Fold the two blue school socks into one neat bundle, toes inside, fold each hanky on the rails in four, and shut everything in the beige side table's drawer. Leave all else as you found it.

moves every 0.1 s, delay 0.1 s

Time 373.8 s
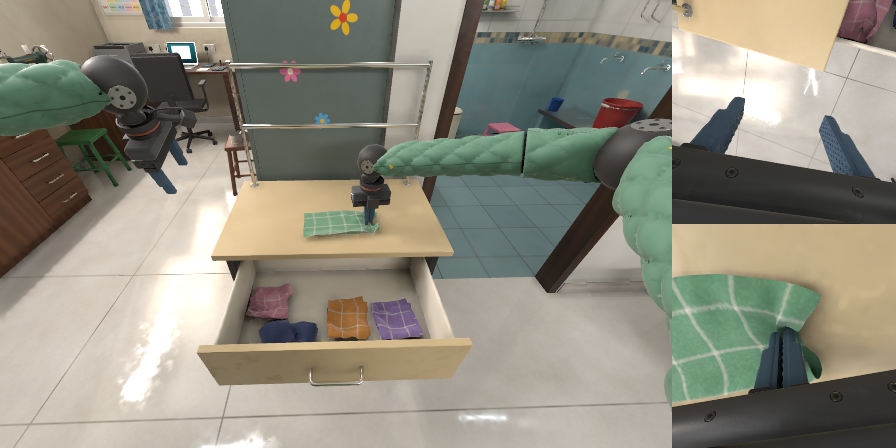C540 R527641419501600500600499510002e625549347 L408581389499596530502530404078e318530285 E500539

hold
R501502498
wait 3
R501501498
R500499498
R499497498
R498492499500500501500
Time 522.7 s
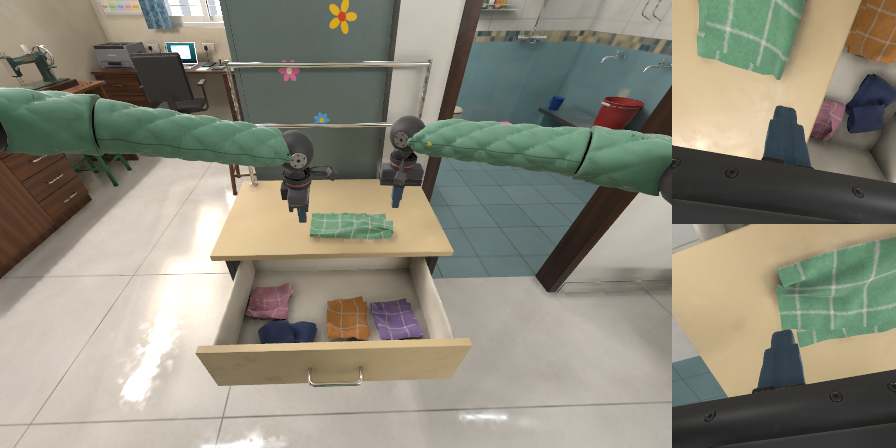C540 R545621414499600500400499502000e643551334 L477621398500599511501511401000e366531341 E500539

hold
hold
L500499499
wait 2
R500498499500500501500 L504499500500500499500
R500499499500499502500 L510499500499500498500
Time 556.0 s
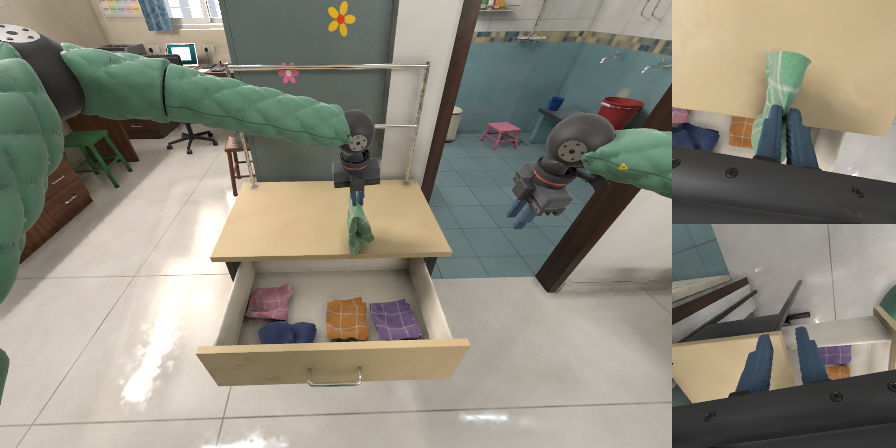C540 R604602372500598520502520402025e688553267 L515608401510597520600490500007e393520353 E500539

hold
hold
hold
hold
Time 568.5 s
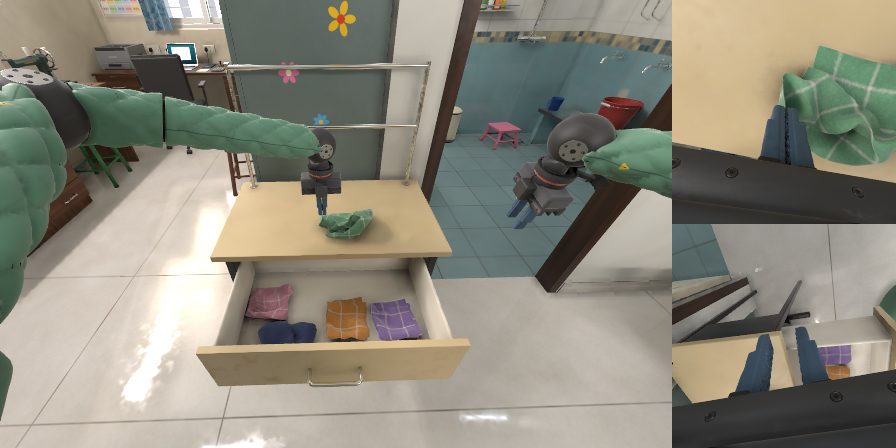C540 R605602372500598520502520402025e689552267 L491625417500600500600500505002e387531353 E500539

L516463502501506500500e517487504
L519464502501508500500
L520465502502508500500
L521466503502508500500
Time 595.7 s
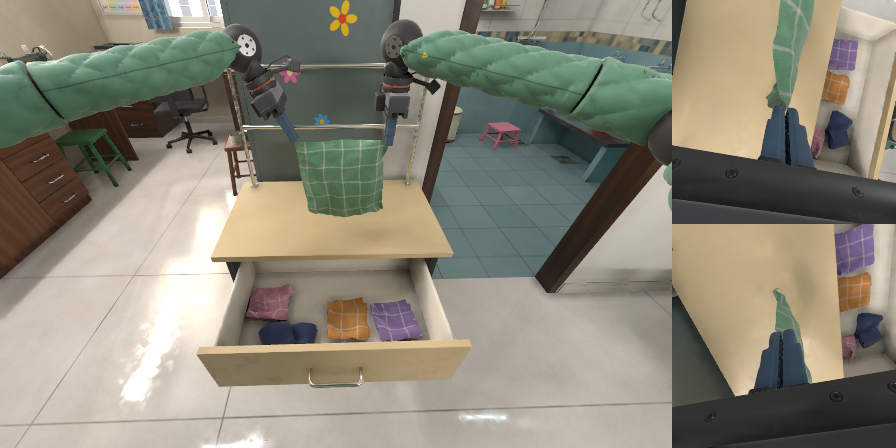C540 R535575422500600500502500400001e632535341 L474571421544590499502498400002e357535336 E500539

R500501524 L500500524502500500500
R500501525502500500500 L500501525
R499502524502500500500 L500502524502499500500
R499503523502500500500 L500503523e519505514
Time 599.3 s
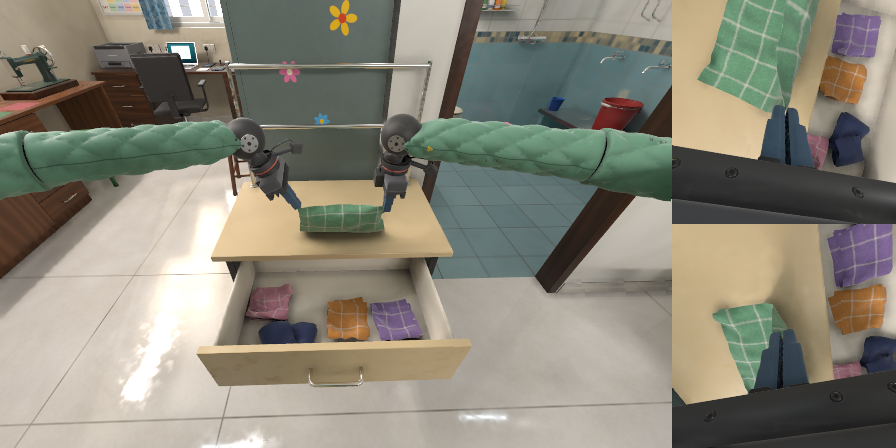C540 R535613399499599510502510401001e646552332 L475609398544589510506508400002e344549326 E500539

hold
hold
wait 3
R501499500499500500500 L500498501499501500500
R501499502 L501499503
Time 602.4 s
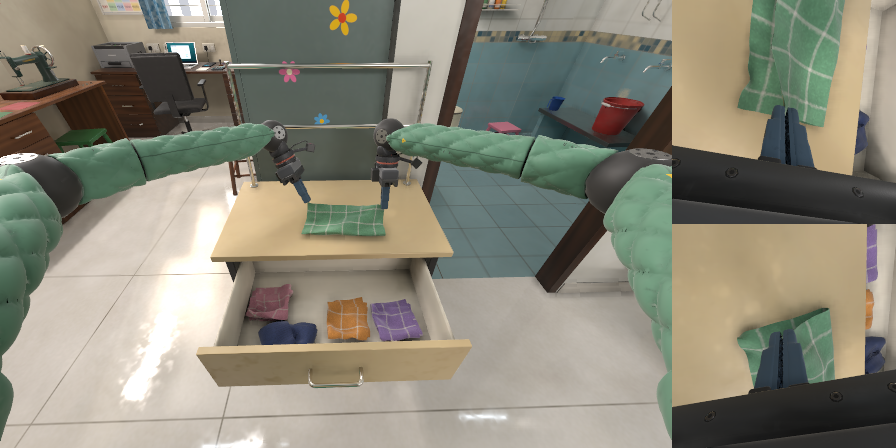C540 R539629422500596472502472404001e625562346 L478626428543586472489474404002e373563347 E500539

R501509506495500500500 L501511507496502500500
R501511506495500499500 L502512507496502500500
R501511506496500499500 L501512507496502500500
R501511505496500500500 L501512507496502500500
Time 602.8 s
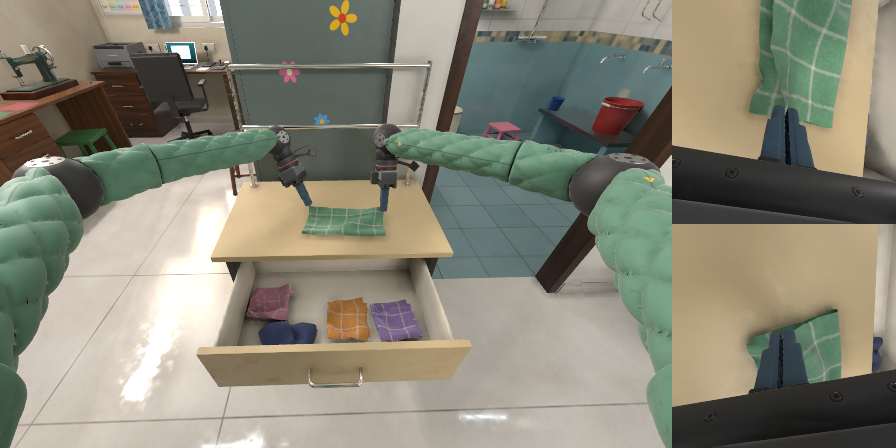C540 R539634425501594465501465406001e620565348 L479632431542584465486468406002e380567350 E500539

R501509504496500500500 L501511505496502500500
R501508503496500500500 L501509504497502500500
R500505502 L501506502498501500500
R500503501498500500500 L500504501
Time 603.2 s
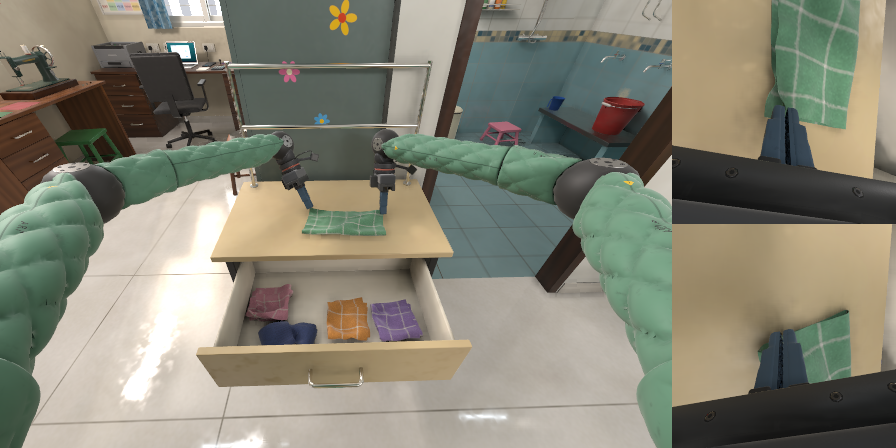C540 R539639427501592460501460408001e617567350 L479637434541582460483463409002e385570352 E500539

R500501500
hold
L500499499
hold
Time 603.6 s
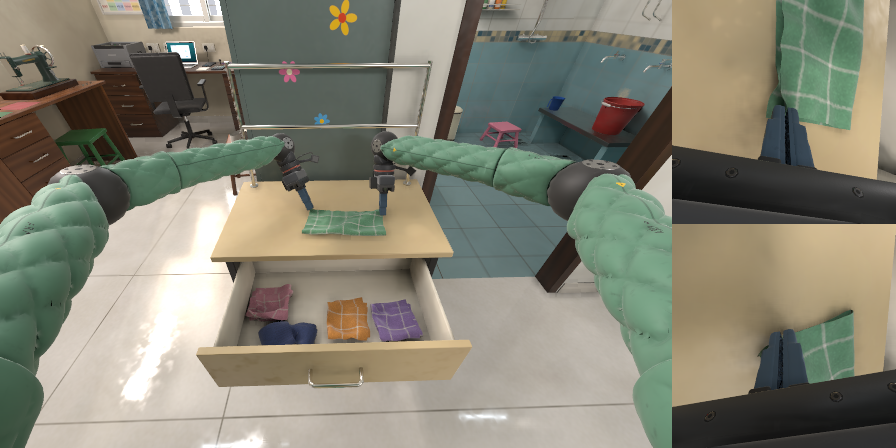C540 R539640428501591459501459409001e616568350 L479638434541582459484463409002e385571352 E500539

hold
hold
L500498499499500500500
hold
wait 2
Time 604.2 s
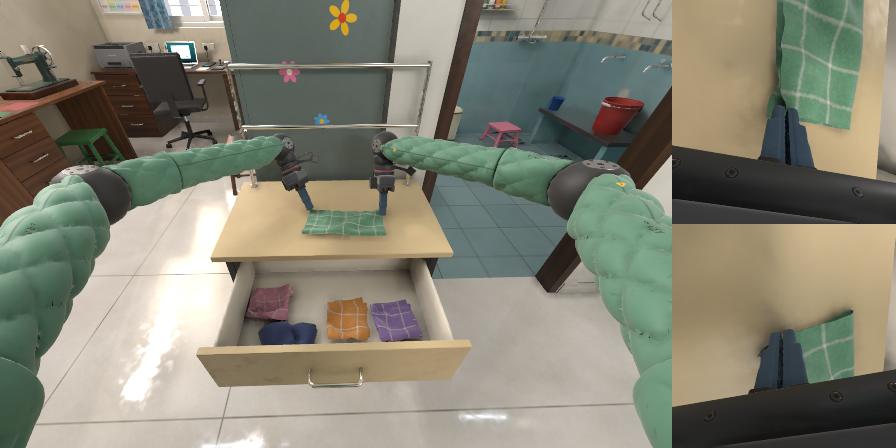C540 R539640428501591459501459409001e616568350 L479638434541581459484462409002e386571353 E500539

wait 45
R500497500501500500510 L499499500501500501510
R500496502503500500517 L499499501502499501517
R500496505505500500500 L499498502504498501500e506500502
R501497507506500500500 L499496503505498500500
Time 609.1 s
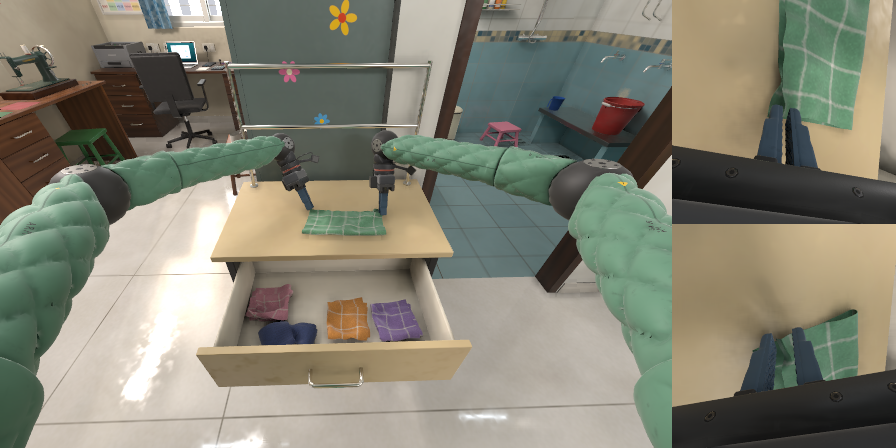C540 R539639429501593462501462407018e616567350 L479638435541583461485464408019e385570352 E500539

R500498508507500500500 L500495504507497500500
R500498510508500500500 L500495504508497500500
R499497511509500500500 L500493505508496500500
R500496511510500500500 L500492504508496500500
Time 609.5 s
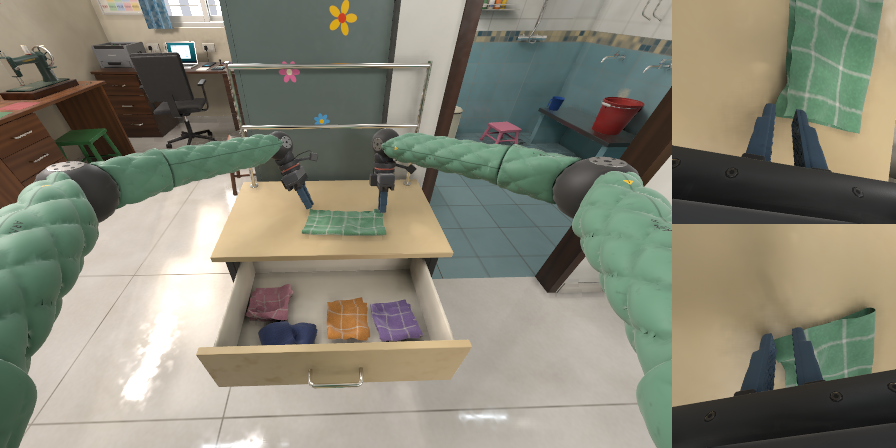C540 R540639433501596473501473404018e618566349 L479637437542586472489474404019e381568351 E500539

R500493510510500501500 L500490502509496501500
R501489507509500501500 L500487500509495501500e494494498
R501488503507500500500e499498501 L500488498506495501500e499493500
R502491498504500500500e497497502 L500490496502495502503
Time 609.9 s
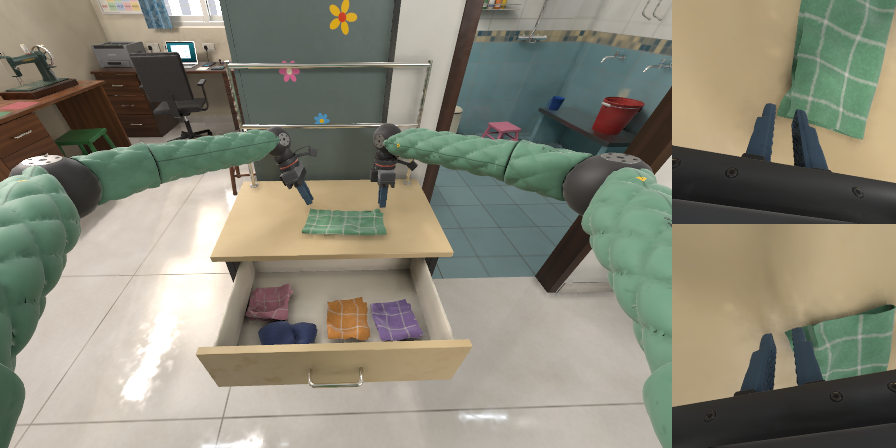C540 R540635437501599485502485401018e621563348 L479632438543589485496485401019e376563349 E500539

R503489496503500500500 L500490495501494504500
R506487494503500500500 L500489493502491506506
R509482492504500500500 L500484492503488508500
R511481489505500500500 L501485490503487508500
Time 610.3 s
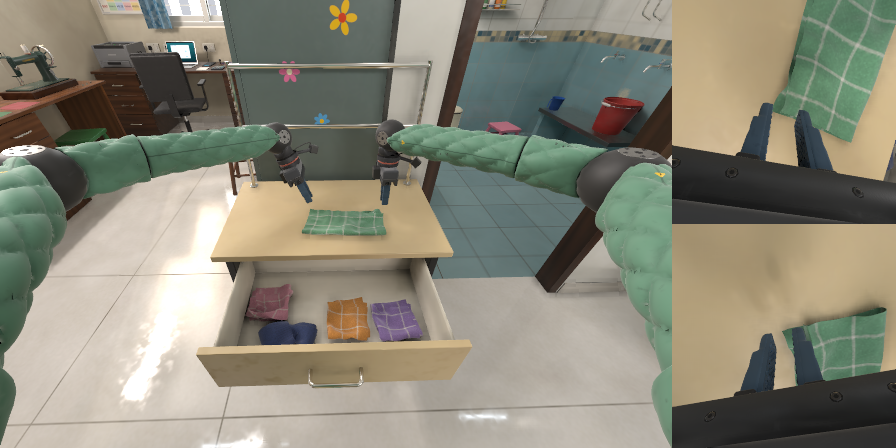C540 R542631435501599490502490401018e626560345 L479629435537593492510488401025e373557347 E500539

R513482487505500501500 L501488490502486508500
R516483487505500501503 L500493491500485508504e508485504
R519484486504500500500 L501495492498484506500
R522485484503500500500 L502496492497484505500
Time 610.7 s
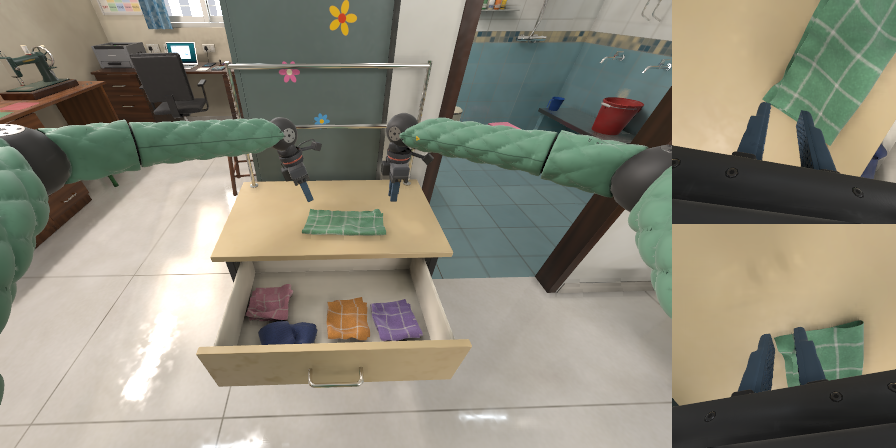C540 R548624430500600497502497400021e636556340 L479625432528596500532491406029e372548347 E500539

R525485481503500500500 L501497492496483505500
R528486479503500500500 L502496492497484505503
R531486477504500500500 L502497492497483504500e510494505
R531487477504500500500 L502498492496484504500
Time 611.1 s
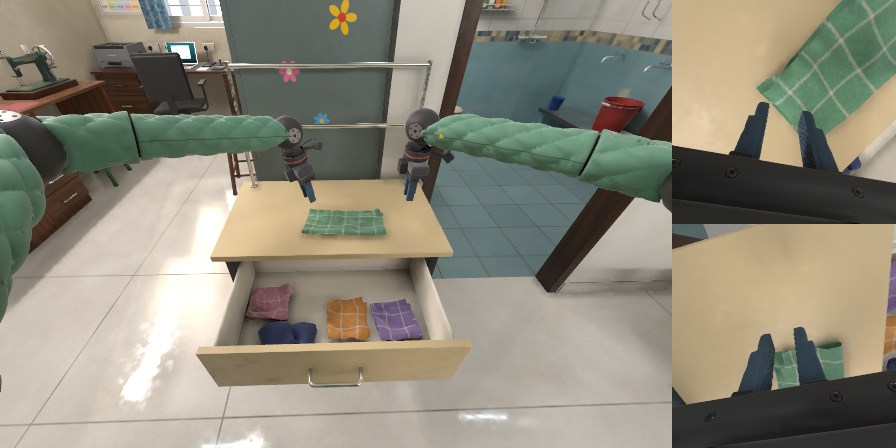C540 R560619422500600502502502400021e649554329 L480625429521598501555489417032e373544347 E500539

R531488476503500500500 L502497493496484504500
R532488475503500500503 L502498493496483504504
R530488475503500500500 L501499494497483504500
R528488475503500500500 L501499494497484505500e515496507
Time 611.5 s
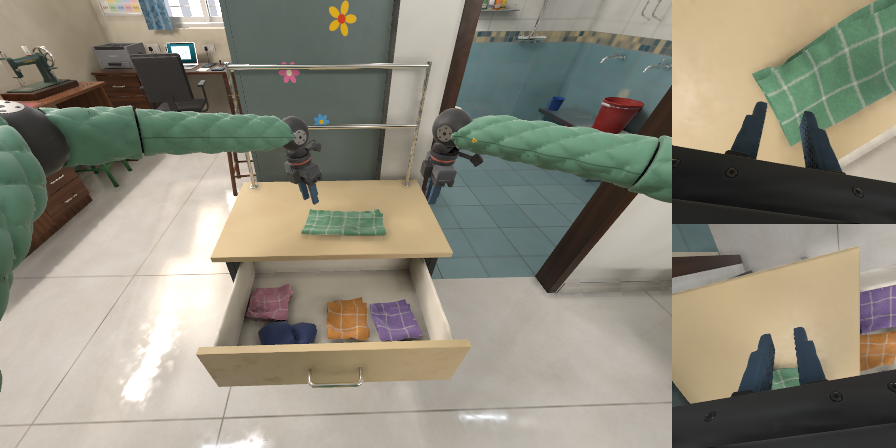C540 R573615412500600508502508400024e661553317 L481625427515599500573489433036e376542349 E500539

R527489474503500500500e521497474 L501498494497484504500e515495507
R525489474503500500500 L501498494498483503503
R524488474 L501499495499483503500
R523489473502500500500 L501500495499483503500
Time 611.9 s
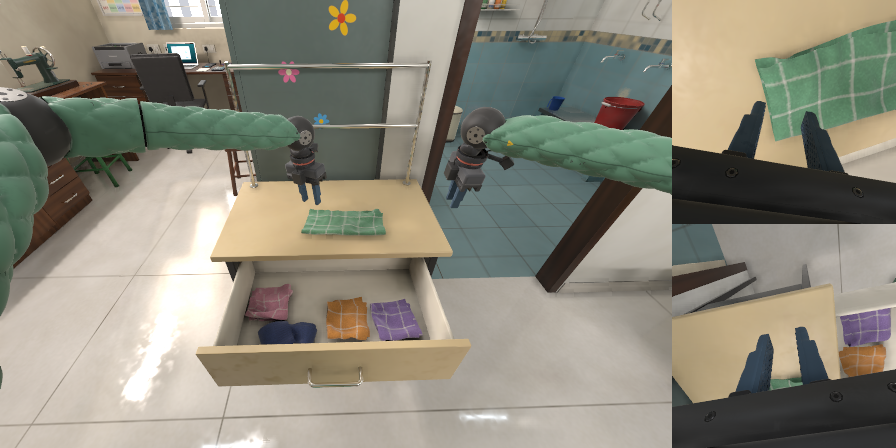C540 R584610402500599512502512401024e671551303 L481624425510600500588492453039e378537350 E500539

R523489471502500500500 L501500495499483503500
R522490471502500500500 L501500495499483503503e511499505
R522490471502500500500 L501500495499483503500e513498506
R522490470502500500500 L501501495499483502500e513498506
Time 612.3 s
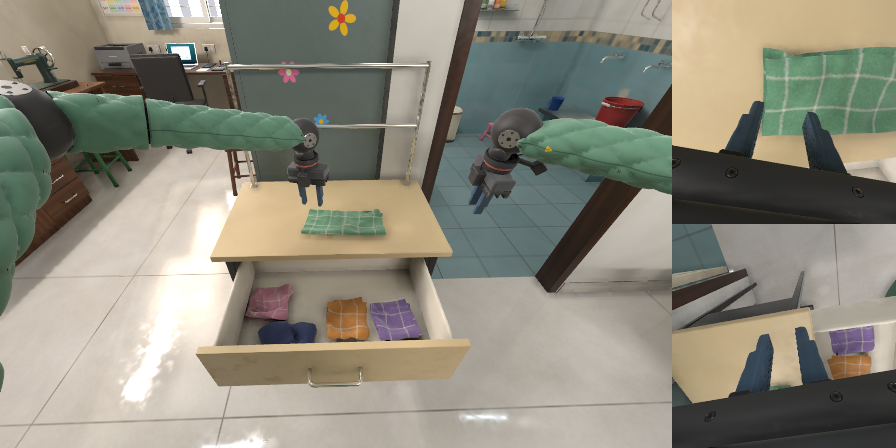C540 R593607390500599515502515401024e680551288 L482625424505600501597495477042e381535351 E500539

R520490469502500500500 L501502495499484502500
R519491469502500500500 L501501496499484503500
R517492472502500499500 L501501497499485503500
R514493476 L500501497499487502503
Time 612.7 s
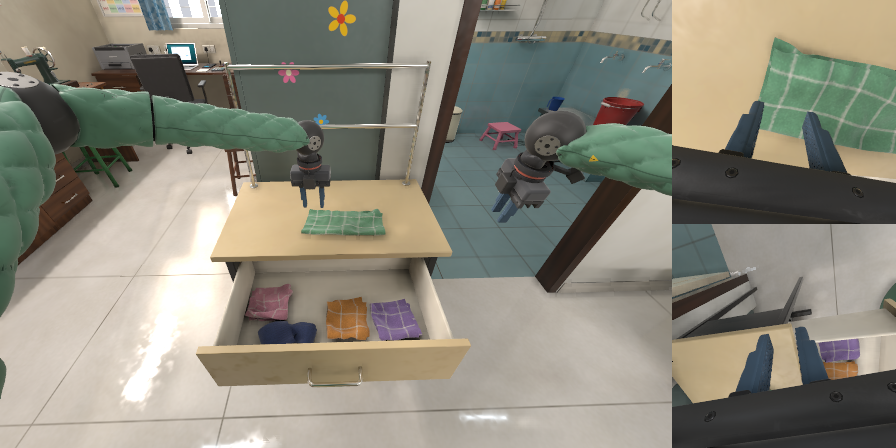C540 R602603377500598519502519402024e687552273 L483626422501600500600499500042e383533352 E500539

R510494482501500500500 L499501497500491501500
R506496487 L499500498500494501500
R503497493
L500499499500499500500
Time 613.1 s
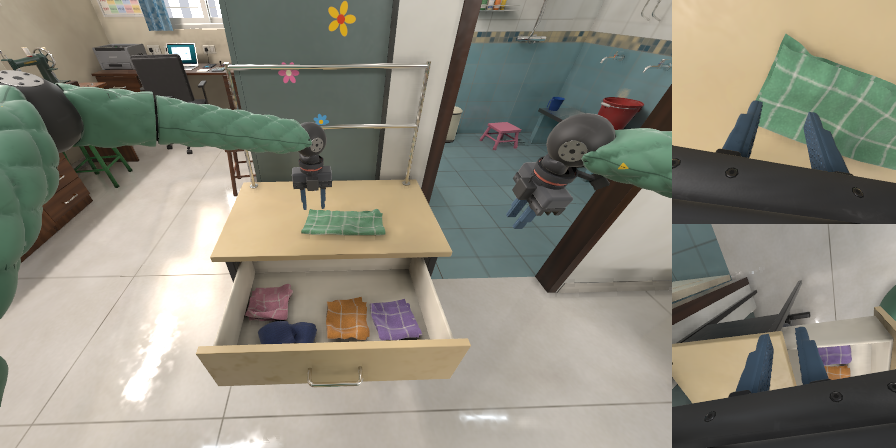C540 R605602372500598520502520402024e689552266 L483627422499600499599501510045e384533352 E500539

hold
hold
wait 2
L499498499
hold
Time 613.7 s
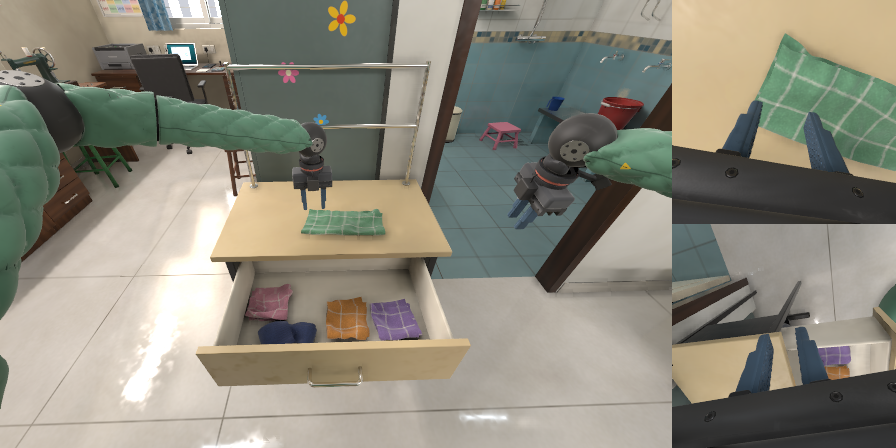C540 R605602372500598520502520402024e689552266 L483627422500600499599500510045e384533352 E500539

R497498499 L498498500
hold
hold
hold
L499502498500503500500
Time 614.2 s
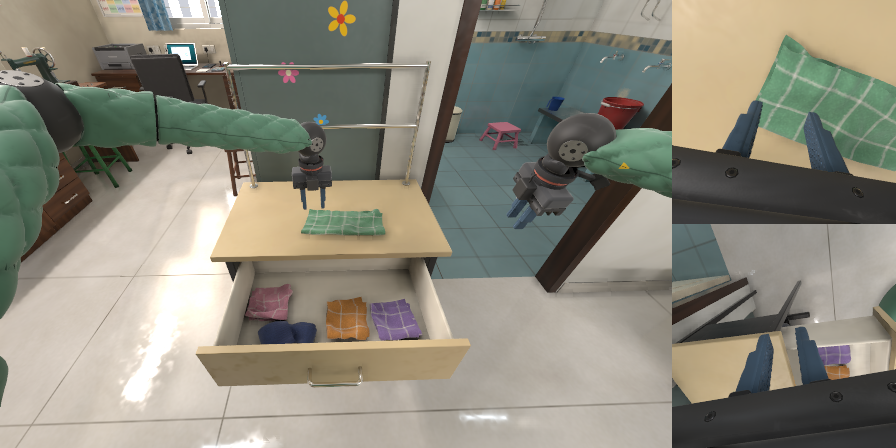C540 R605602372500598520502520402024e689552266 L483627422500600499599500510045e384533352 E500539

L500506498500506500500
L500510498500509500500
L501513498500511500500e508511505
L500514498500511500500e507513505
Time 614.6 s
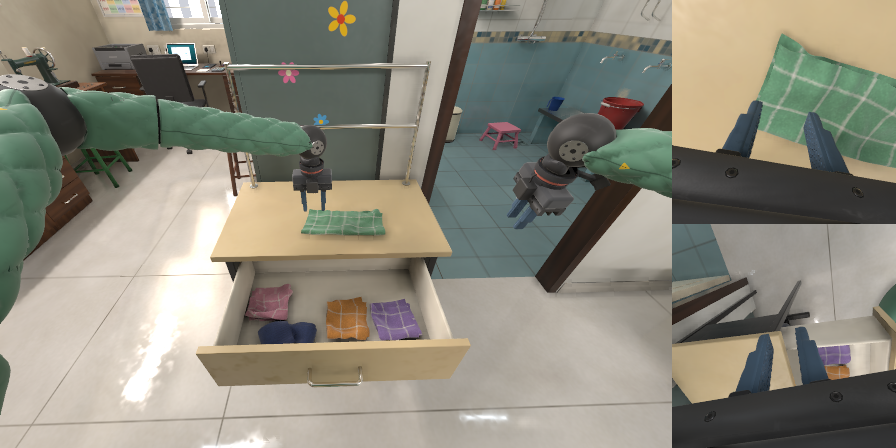C540 R605602372500598520502520402024e689552267 L483630422500600499600500501045e384535353 E500539

L500514498500511500500e509513506
L499513499500507499500e507513505
L499513499500503499500
L499511499
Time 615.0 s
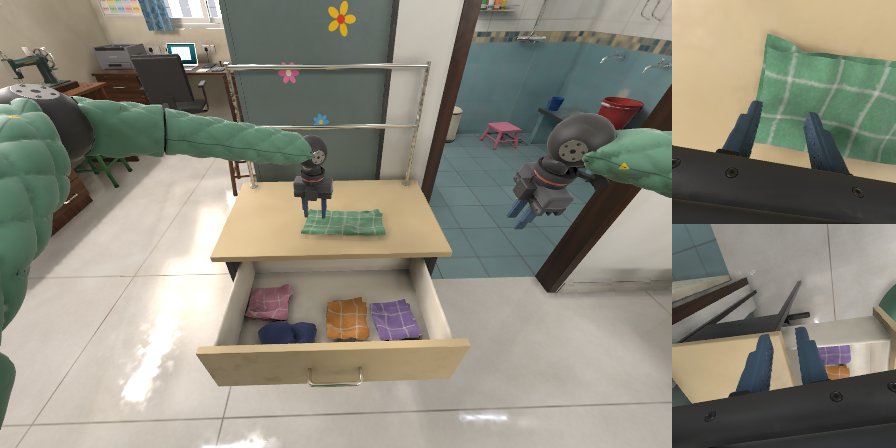C540 R605602372500598520502520402024e689552266 L483637422500600499599500488045e385539354 E500539

L500508499
L499504499
hold
hold
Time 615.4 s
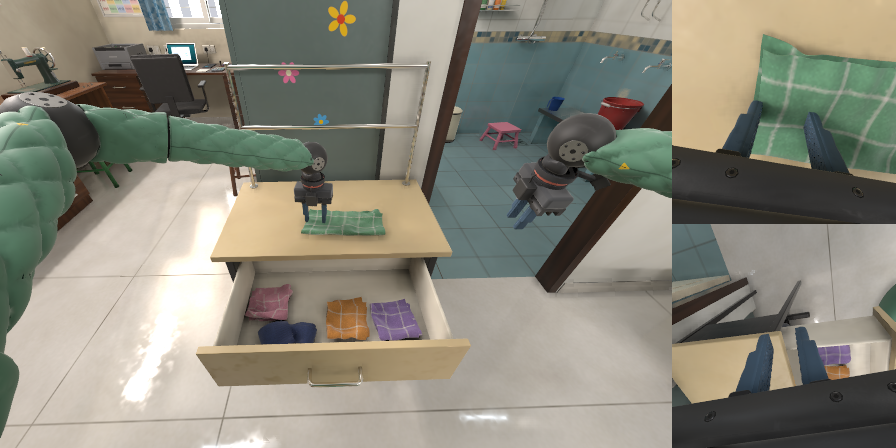C540 R605602372500598520502520402024e689552266 L483640421500600499599500488045e385541354 E500539

hold
L499499499
L500501499
L500502499
L499502499
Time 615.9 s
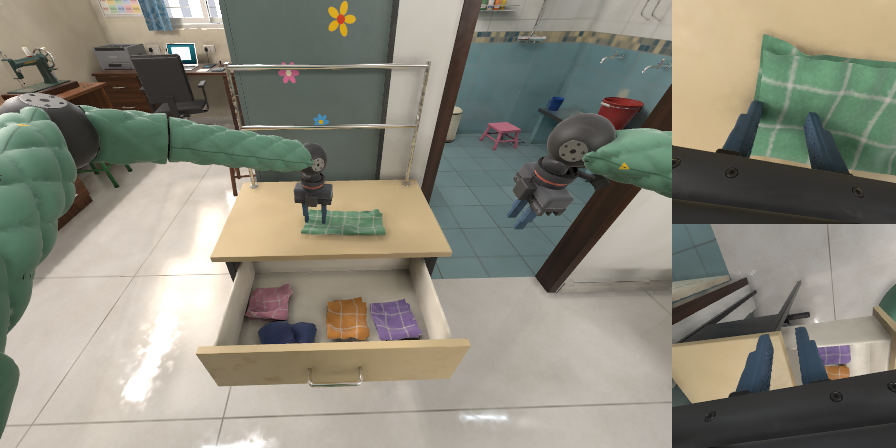C540 R605602372500598520502520402024e689552266 L484641421500600499599500488045e385541354 E500539

L498502499501501500497
L499502499501501500496
L499503499500500500509
hold
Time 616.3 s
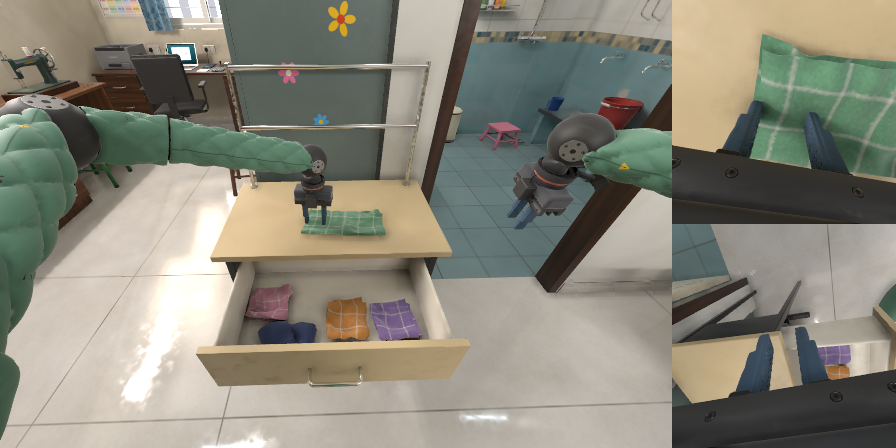C540 R605602372500598520502520402024e689552267 L483642422500600500599500487041e385542354 E500539

hold
hold
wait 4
L499502499500500500500
hold
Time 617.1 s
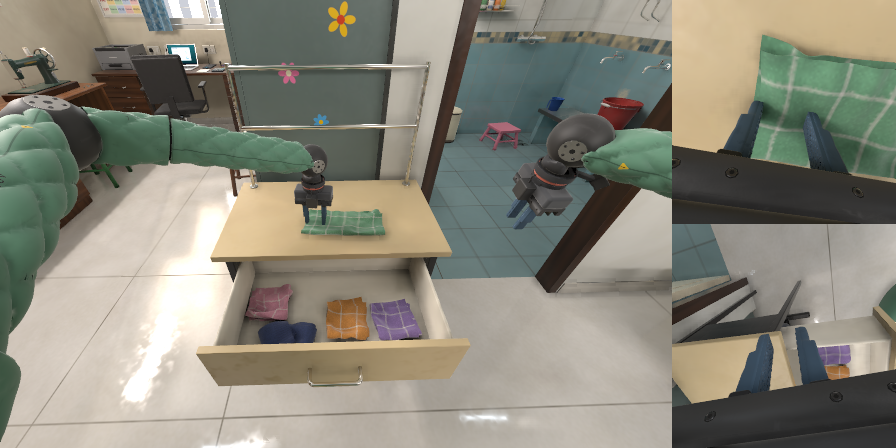C540 R605602372500598520502520402024e689552267 L483642422499600499599501487043e386542355 E500539

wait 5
L499502499500500500495
L500502499
L501502499500500500490
L501502498500500500490
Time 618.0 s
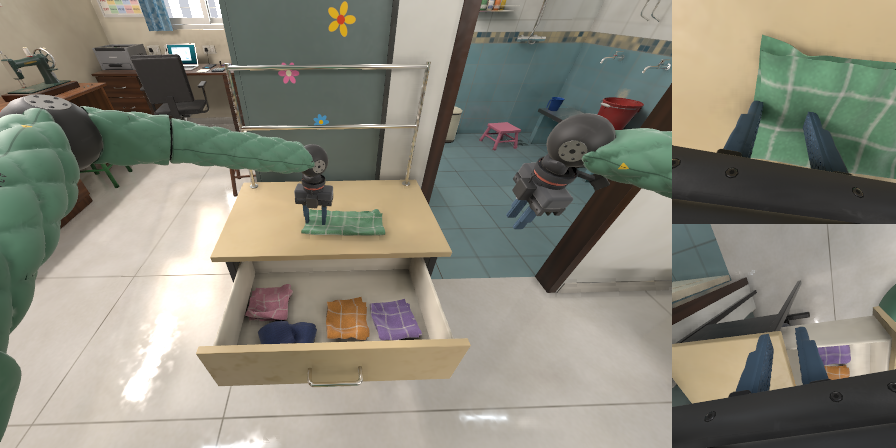C540 R605602372500598520502520402024e689552267 L484642422499600500599501487034e386542355 E500539

L501502498500500500497
L501502498
L502502498500500500493
hold
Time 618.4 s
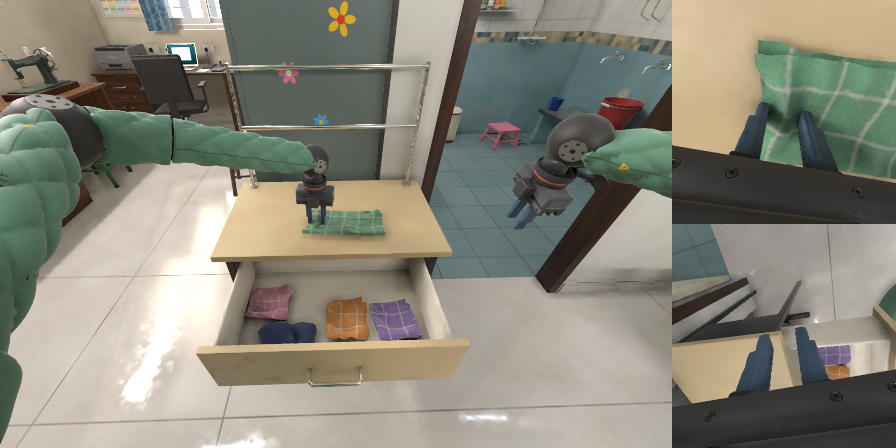C540 R605602372500598520502520402024e689552267 L485642422499600500599501487027e387542355 E500539

L501502498500500500497
L501502498
L502502498499500499495
hold
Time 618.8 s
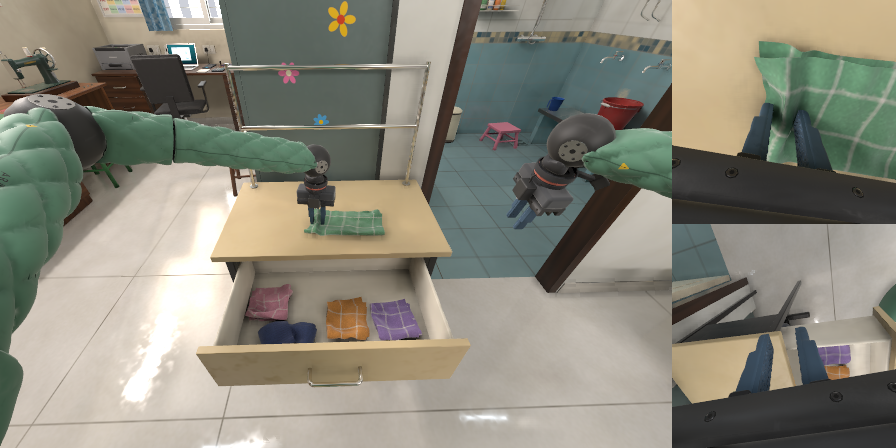C540 R605602372500598520502520402024e689552267 L485642422499600500599501487019e387542355 E500539

L501502498500500500496
L502502498
L502502498500500500496
L502502498
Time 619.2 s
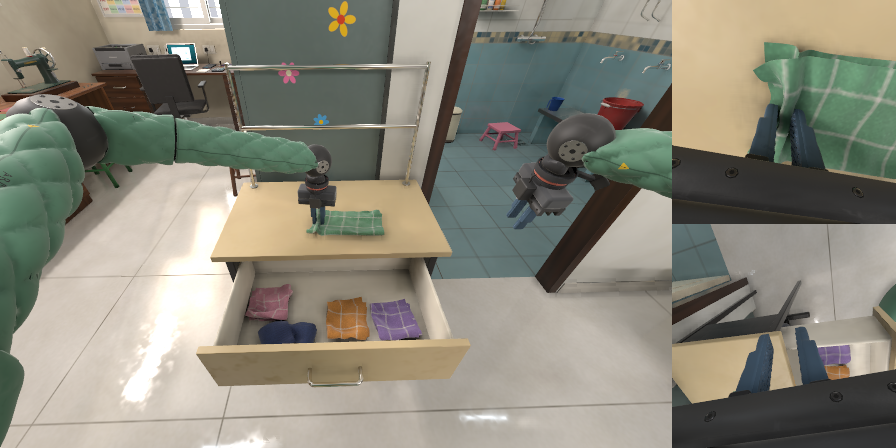C540 R605602372500598520502520402024e689552267 L486642422499600500599501487012e388542355 E500539

L502502498500500499497
L502503498
L502502498500500500496
L502502498
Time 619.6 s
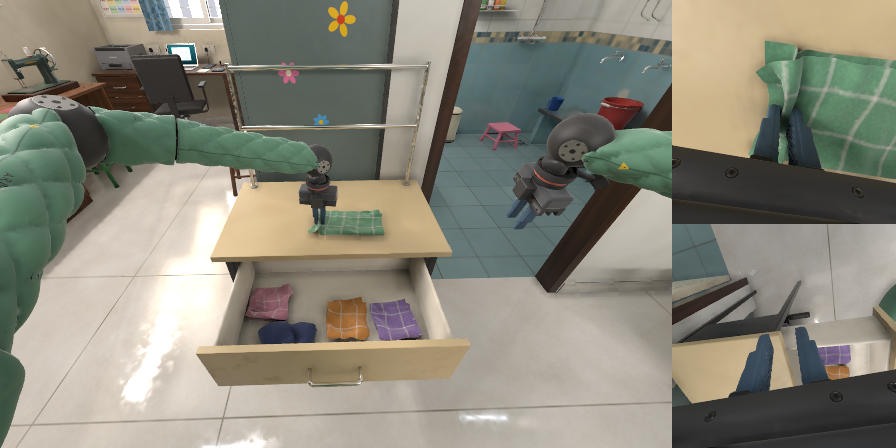C540 R605602372500598520502520402024e689552267 L487642422499600500599501487007e388542356 E500539

L502503498499500500495
hold
L501502498
hold
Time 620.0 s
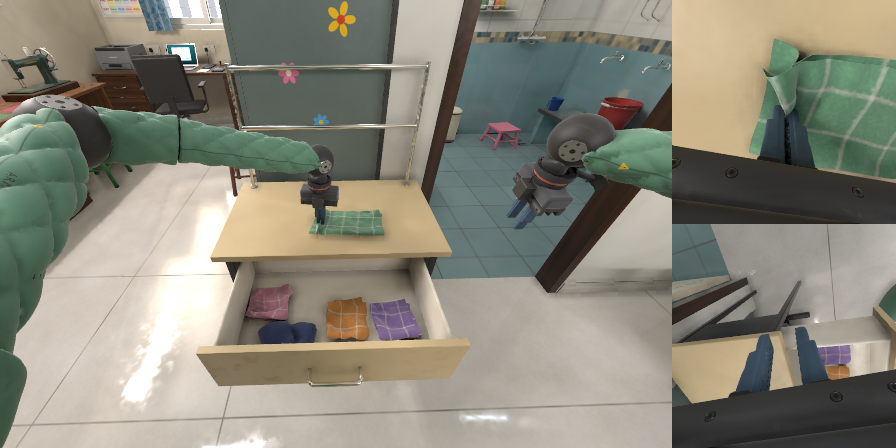C540 R605602372500598520502520402024e689552267 L488642421499600499599501488002e389542356 E500539

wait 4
L501499498
L502496498
L503492498501500500500
L504487498
L504485498501499501500
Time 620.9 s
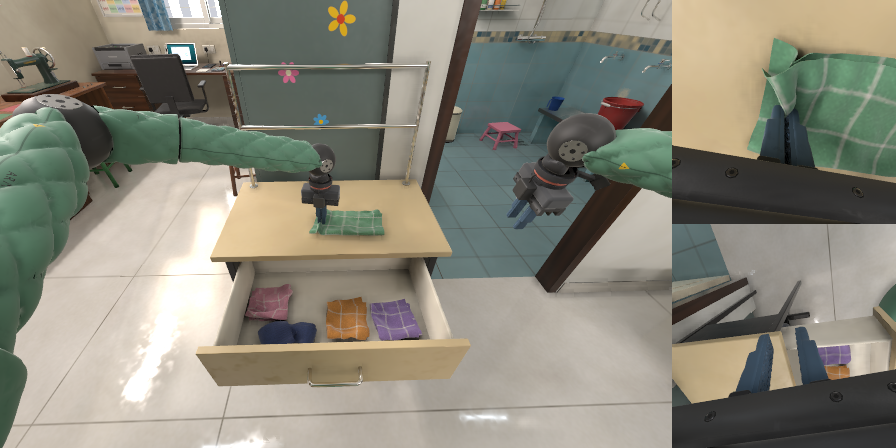C540 R605602372500598520502520402024e689552266 L489640421499600500599501487002e389541355 E500539

L504485498
L504486498
L503487499
L503487499500499501500e510496503
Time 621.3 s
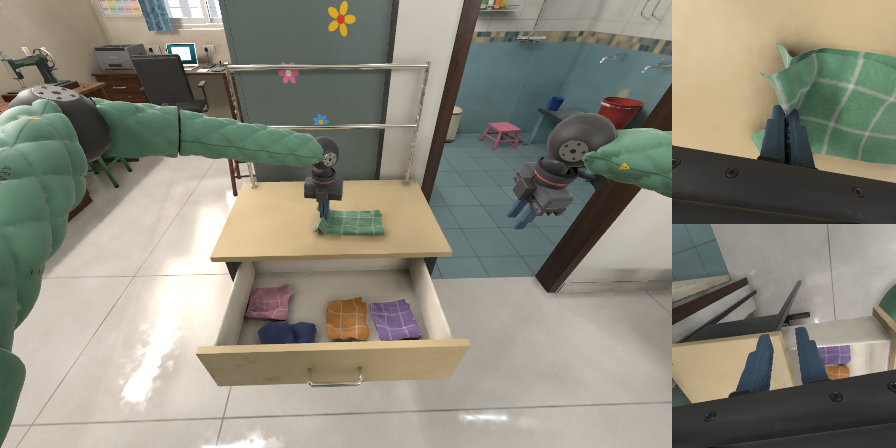C540 R605602372500598520502520402024e688552267 L491634421498600500599502488002e390538356 E500539

L503487499e510496503
L503488498e509498503
L502491498
hold
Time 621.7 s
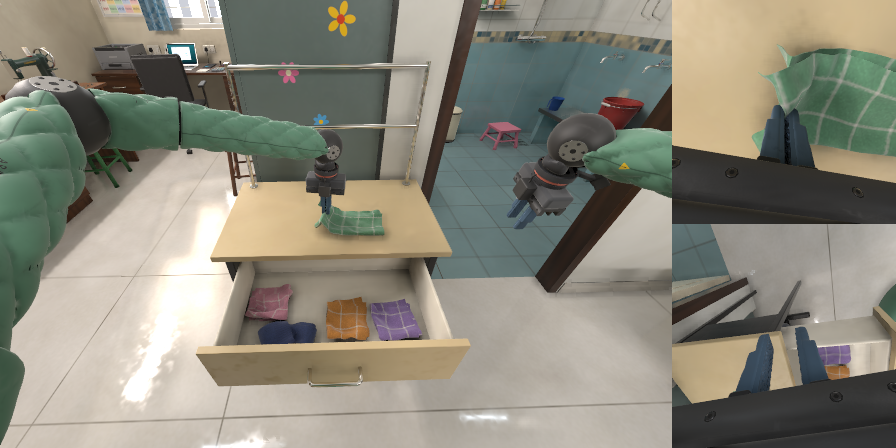C540 R605602372500598520502520402024e688552266 L493630420497600500599503489002e392535356 E500539

L500498499
hold
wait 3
L500497499500500501500
L502495499501499502500
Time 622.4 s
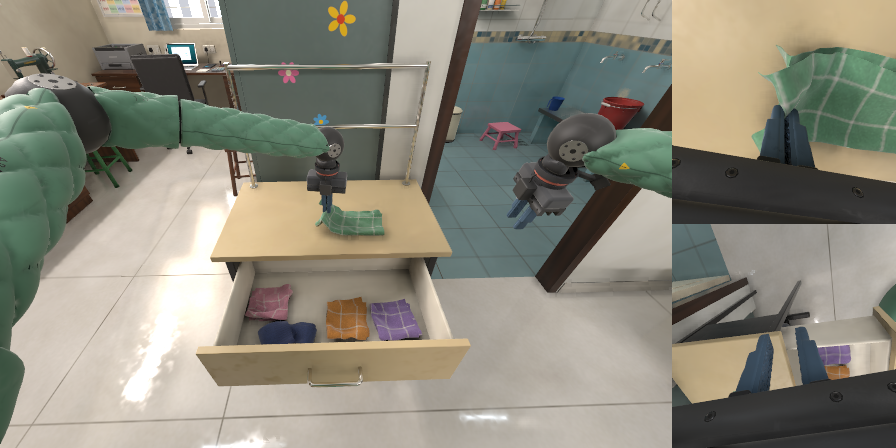C540 R605602372500598520502520402024e688552266 L493629420497600500599503489002e392535356 E500539

L505492499501499503500
L507491499500500503500
L509489499500500504500
L510489499501499505500
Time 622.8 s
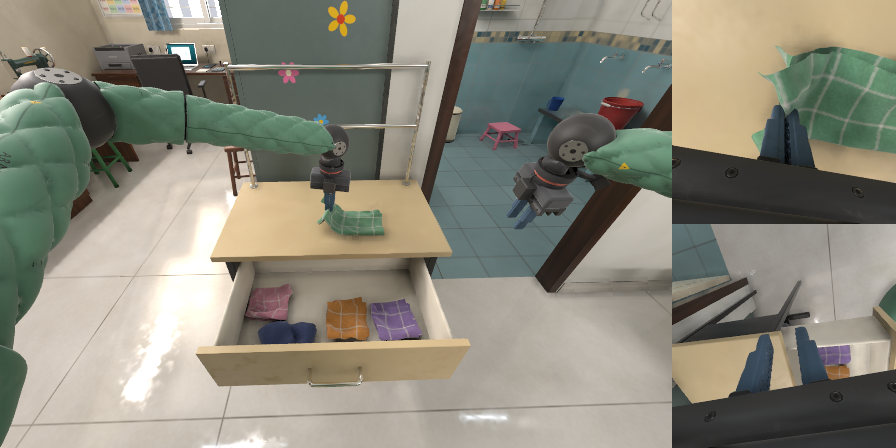C540 R605602372500598520502520402024e688552266 L495627420493600501599507490002e397532357 E500539

L511490499501499505500
L510491498501500505500
L511492498500500505500
L511493499500499506500e528497506
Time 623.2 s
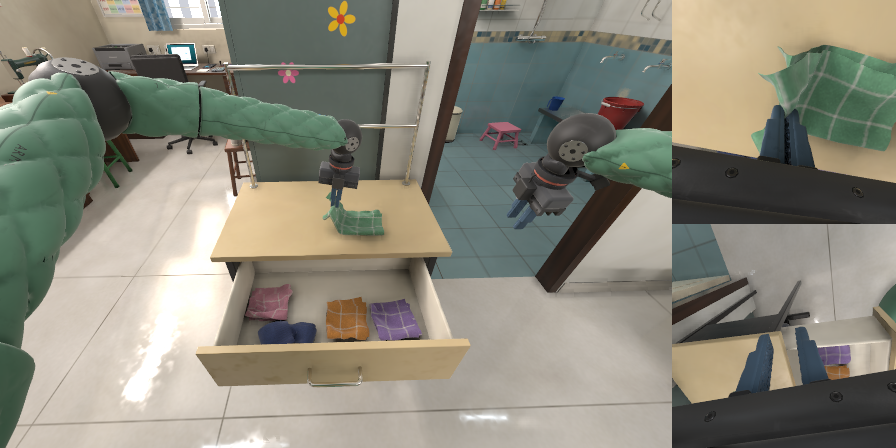C540 R605602372500598520502520402024e688552267 L500623420485599502598515491002e404529358 E500539

L511495499501499506500e529497506
L511495498501500506500e528500506
L511496498501500506500e529501506
L510498499501499506500e530502506
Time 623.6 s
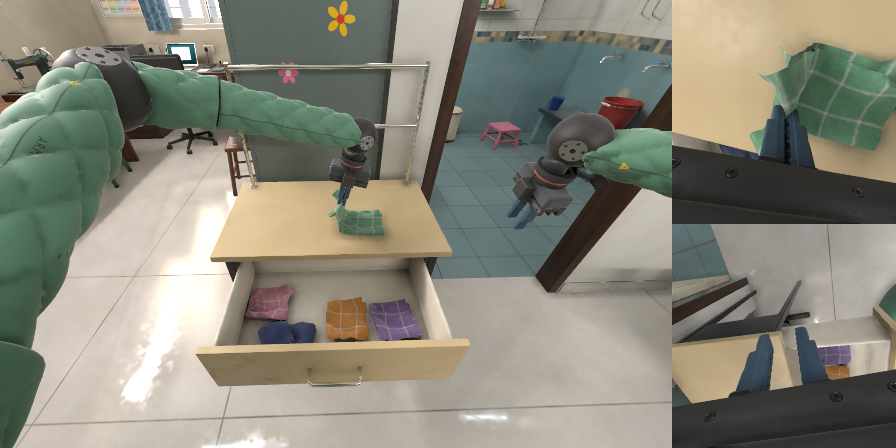C540 R604602372500598520502520402024e688552267 L505622420477597502597523492002e413526360 E500539

L511500499501499508500
L510502498500499509500
L510503498500499510500
L510504498501499510500
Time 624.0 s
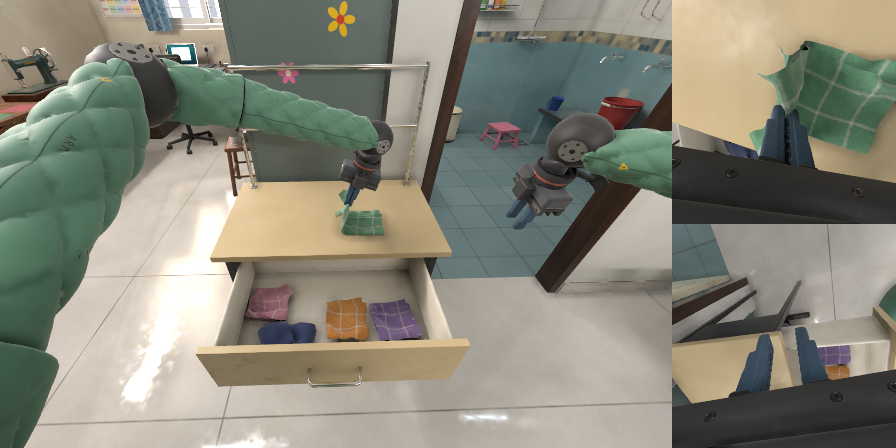C540 R604602372500598520502520402024e688552267 L510622420466594502594534493002e425526361 E500539

L510505499501499510500
L510505499501499509500
L509506499501499509500
L509506498501500510500e540512502
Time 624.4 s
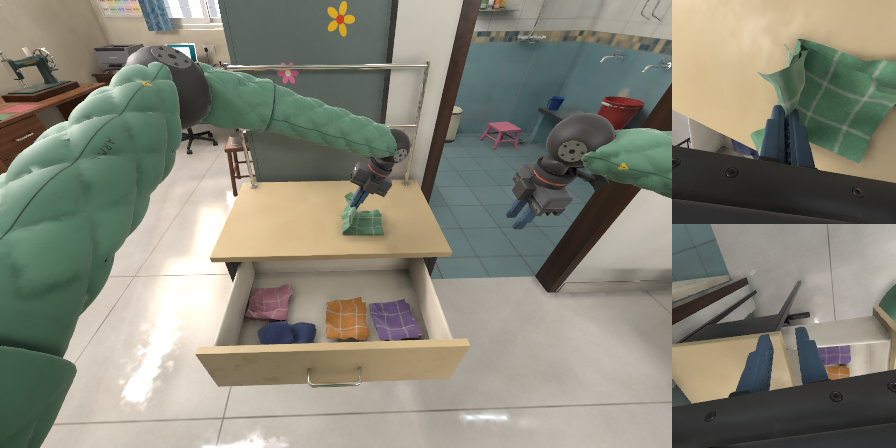C540 R604602372500598520502520402024e688552267 L514625419453588503588547495002e438528362 E500539

L509506498501500510500e539510500
L509505499501500509500
L508506499501500508500
L508507498501500508500
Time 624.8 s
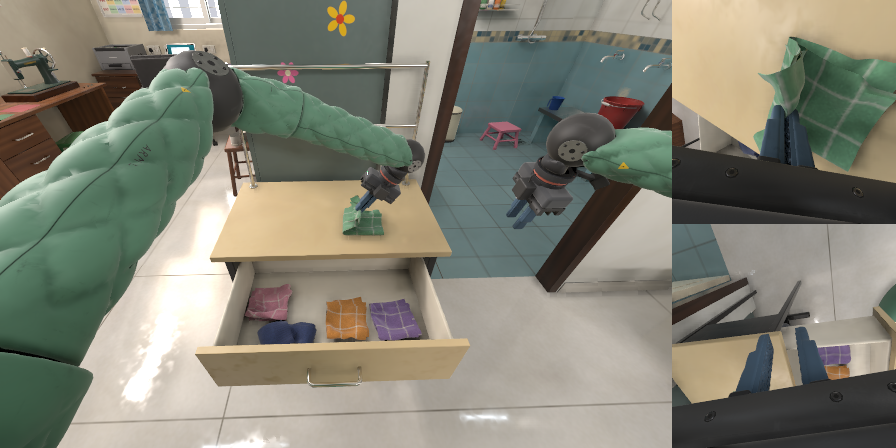C540 R604602372500598520502520402024e688552267 L518628419441581503581559496002e450529362 E500539

L508508498500500508500
L508508499500500508500
L507508499501500508500
L507507498501500507500
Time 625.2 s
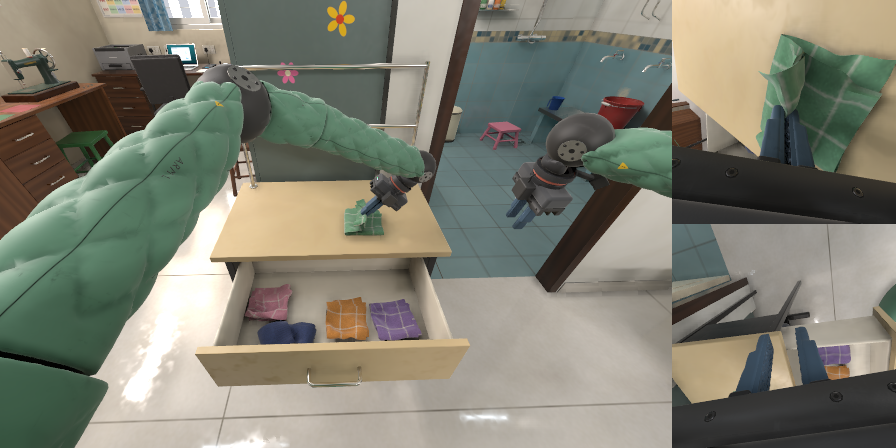C540 R604602372500598520502520402024e688552267 L522632419432574503574568496002e461534361 E500539

L506507498500500506500
L505506498500500506500
L502504499501500505500
L502502499501501503500
